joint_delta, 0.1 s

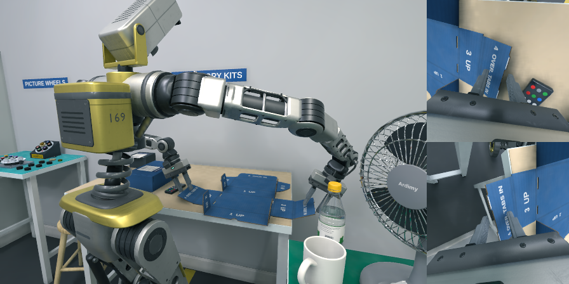R joints 69 60 -106 46 130 -73 -38, 417 -479 28, -8 42 -91, -17 89 42, 40. L joints 51 36 -90 114 51 -58 91, 325 18 28, 8 -41 -91, -16 89 -42, 40. Torso joints 430. Base. Camera -439 -567 415, 85 49 -19, 50 -87 -1

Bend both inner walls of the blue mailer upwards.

R538529464586503526548500 L510459509478512489505500 B500500500
